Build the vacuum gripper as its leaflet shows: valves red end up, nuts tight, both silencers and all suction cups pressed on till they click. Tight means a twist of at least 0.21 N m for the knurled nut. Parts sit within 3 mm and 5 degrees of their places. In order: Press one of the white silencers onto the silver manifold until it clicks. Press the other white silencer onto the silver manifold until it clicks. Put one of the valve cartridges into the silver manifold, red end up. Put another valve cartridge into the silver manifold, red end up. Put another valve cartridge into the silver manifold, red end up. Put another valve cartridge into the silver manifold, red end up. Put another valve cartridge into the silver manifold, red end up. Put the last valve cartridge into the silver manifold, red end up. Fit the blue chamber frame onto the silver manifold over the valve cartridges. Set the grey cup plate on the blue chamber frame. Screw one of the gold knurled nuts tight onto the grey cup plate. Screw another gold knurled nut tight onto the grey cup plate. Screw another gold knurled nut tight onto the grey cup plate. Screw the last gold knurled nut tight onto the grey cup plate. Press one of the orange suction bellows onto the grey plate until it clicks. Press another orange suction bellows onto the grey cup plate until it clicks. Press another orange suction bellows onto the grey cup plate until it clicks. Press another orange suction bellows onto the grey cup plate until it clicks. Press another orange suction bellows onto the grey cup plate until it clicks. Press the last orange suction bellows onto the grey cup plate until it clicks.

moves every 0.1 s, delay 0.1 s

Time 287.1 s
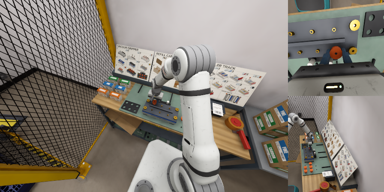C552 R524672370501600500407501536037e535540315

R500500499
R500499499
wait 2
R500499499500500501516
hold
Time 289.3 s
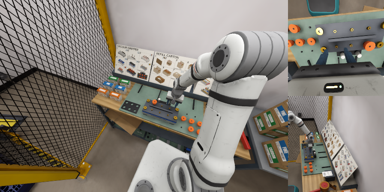C552 R557660353499600500407499536053e552527299

R552516475
R550522476
R541531480
R530539485
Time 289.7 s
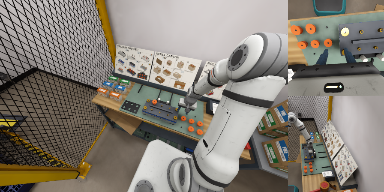C552 R576666344499600500407499536053e564528299

R517538491
R508529496500500498500
R502516499
R500506500
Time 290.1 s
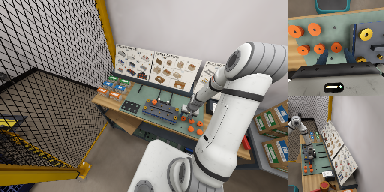C552 R584681340500600500407500536053e572536307

R500501500500500500500
hold
hold
hold
R499508500
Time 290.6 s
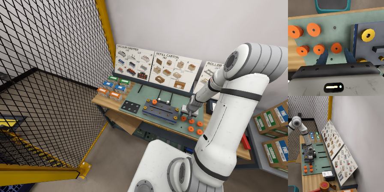C552 R584682340501600500407501536053e573537309

R499516499
R498520499
R499516499
R499509499
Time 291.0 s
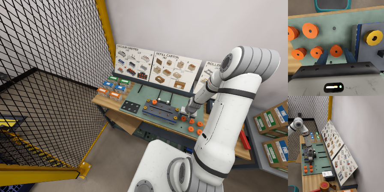C552 R584688340500600500407501536053e574541312

hold
hold
hold
R500500500500500500460
R500500500500500500460
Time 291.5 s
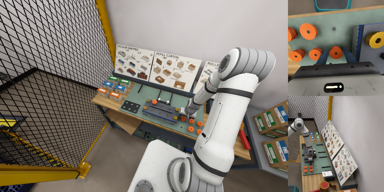C552 R584689340500600500407501536053e574543314

R500500500500500500460
R500500500500500500460
R500500500500500500462
hold
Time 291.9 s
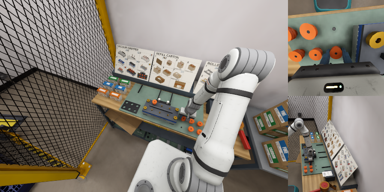C552 R584690340500600500407501536037e574543314

R500495500
R500485500
R500470500
R499455500
R491449502
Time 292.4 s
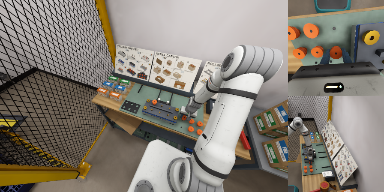C552 R584684339501600500407501536037e573538310

R476453505
R461465508
R450478511
R445488512
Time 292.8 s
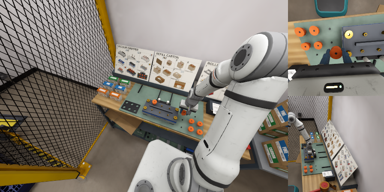C552 R575665341501600500407501536037e563527297

R443494512
R443497512
R442499512
R442501513
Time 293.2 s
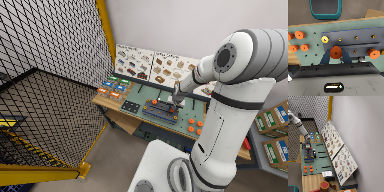C552 R553662346502600500407502536037e551526296

R442503512
R445505512
R449507511
R459510509
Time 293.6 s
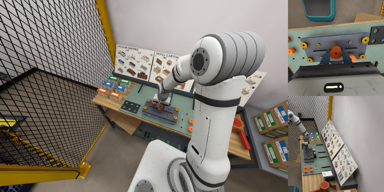C552 R530662351502600500407502536037e539528299

R474511505500500501500
R488509503
R497505501
hold
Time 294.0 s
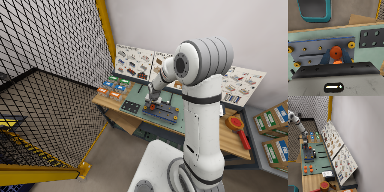C552 R518666353501600500407501536037e533532303

hold
R500504500
R500509500
R501512500
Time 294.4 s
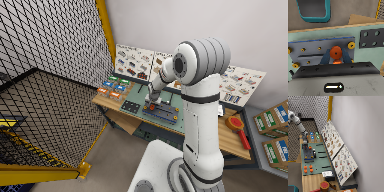C552 R518667354501600500407501536037e532532304

R501512500
R500511500
R500510500
R500507499
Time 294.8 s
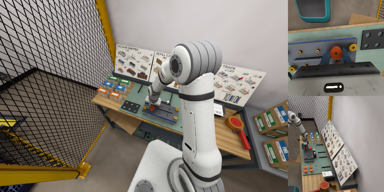C552 R518672354501600500407501536037e532535307

R501506500
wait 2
R501503500
R501500500
R501499500
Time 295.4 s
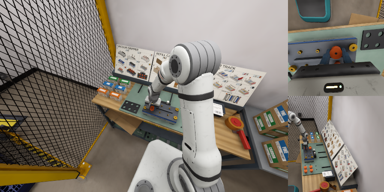C552 R518672354501600500407501536037e531535308

hold
hold
R501499500500500501516
hold
hold
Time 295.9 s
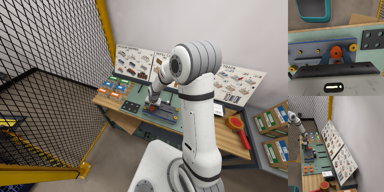C552 R518672354501600500407501536043e532535307

R500500500500500500500
hold
hold
R500494499
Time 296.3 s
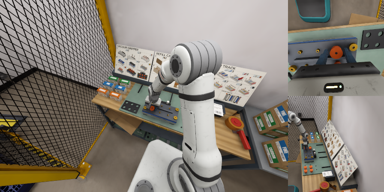C552 R518672354500600500407501536053e532535307

R500485499
R505472497
R514460494
R527460487
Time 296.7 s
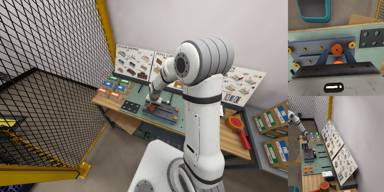C552 R519664353501600500407501536053e533531303

R540472481
R548490477
R551504477
R551514476
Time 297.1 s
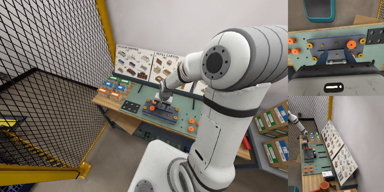C552 R535655345500600500407500536053e542523291

R551518476
R551520476
R551520476
R551521476
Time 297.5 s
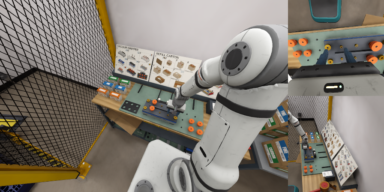C552 R553661337500600500407500536053e552522290

R551521476
R551522476
R550523476
R547524478
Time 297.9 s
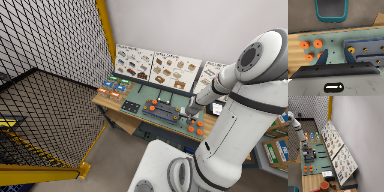C552 R576670326499600500407500536053e564525293

R543525480
R533523484
R520519490
R509512496
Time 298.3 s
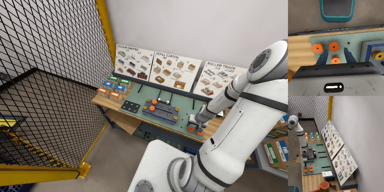C552 R591680318499600500407499536053e578531297

R503506499
R501502500500500499500
R501500500
hold
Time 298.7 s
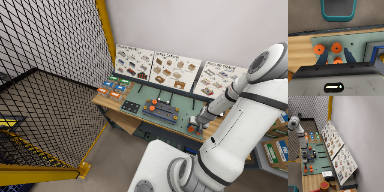C552 R593682318500600500407500536053e582534299

hold
R499508499
R498517499
R497520499
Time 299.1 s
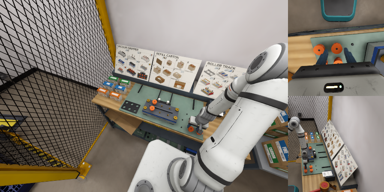C552 R593684318500600500407501536053e582534300

R498516500
R498509499
hold
hold
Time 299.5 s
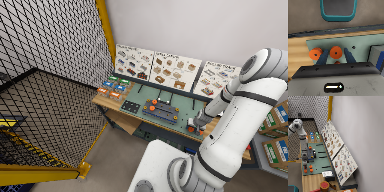C552 R592690317500600500407500536053e585540306

hold
R500500500500500500460
R500500500500500500460
R500500500500500500460
R500500500500500500460
R500500500500500500461
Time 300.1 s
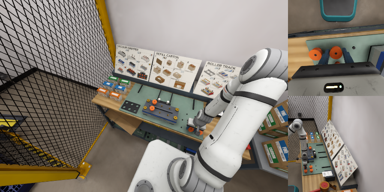C552 R592690317500600500407500536039e585540306

hold
R500494500
R500485500
R499471501
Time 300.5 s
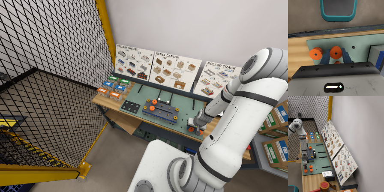C552 R592688317500600500407501536037e584539305

R497457503
R488453510
R475460521
R464472531
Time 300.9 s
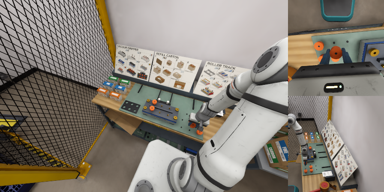C552 R589672320501600500407501536037e575528294

R459481537
R457487538
R456491539
R455494539
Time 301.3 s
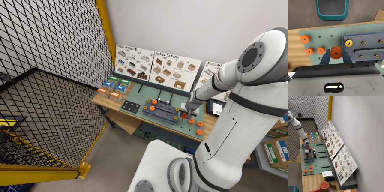C552 R575665333501600499407502536037e562524292

R455495538
R455496538
R455497539
R457502537
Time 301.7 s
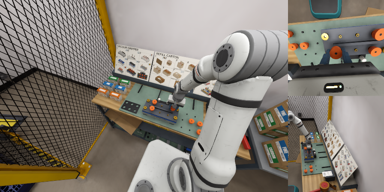C552 R555662350501600499407502536037e553526298

R461507534500500501500
R470511526
R483513516
R493511506
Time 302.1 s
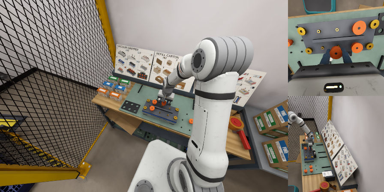C552 R541664362501600499407501536037e545532306

R498506501
hold
R500500500
hold
R500502500
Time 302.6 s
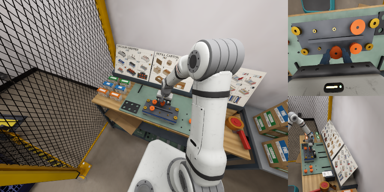C552 R539667363501600499407501536037e544534309

R500506499
R500510499
R500511499
R500511500
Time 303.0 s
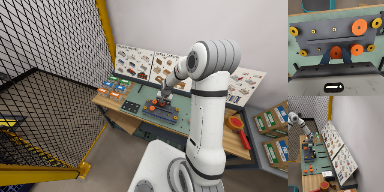C552 R539670363501600499407501536037e544535310

R500510500
R500508500
hold
hold
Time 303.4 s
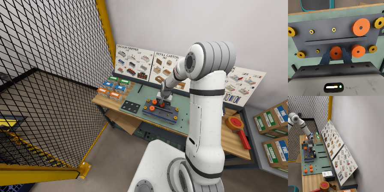C552 R539672364500600500407500536037e544537313

R500502499
R500500499
R500499499
hold
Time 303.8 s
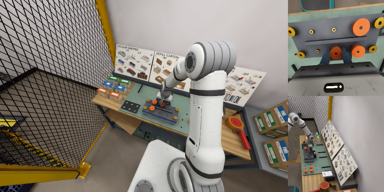C552 R539672363500600500407500536037e544537312

hold
R500499500500500500516
hold
hold
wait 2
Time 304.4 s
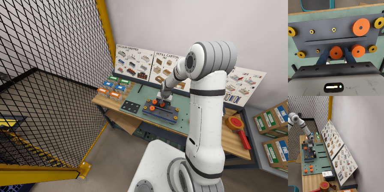C552 R539672363500600500407500536053e544537312

hold
R500495499
R500486499
R504475498
R511465495
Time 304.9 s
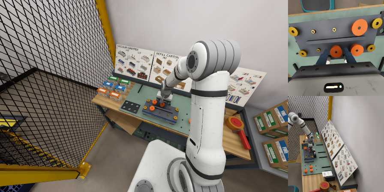C552 R539668363500600500407500536053e544535310

R524471489
R538490482
R547507478
R549514476
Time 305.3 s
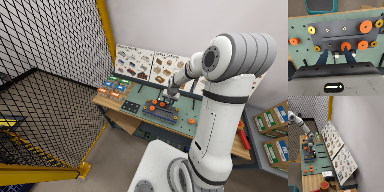C552 R551660358500600500407500536053e549529302

R549514476
R549514475
R550515476
R550515476
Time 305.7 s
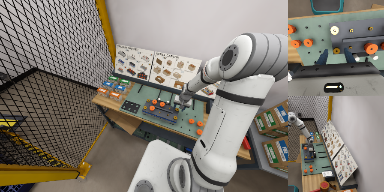C552 R571666348500600500407500536053e560529301

R549515476
R549514476
R545518478
R537524482
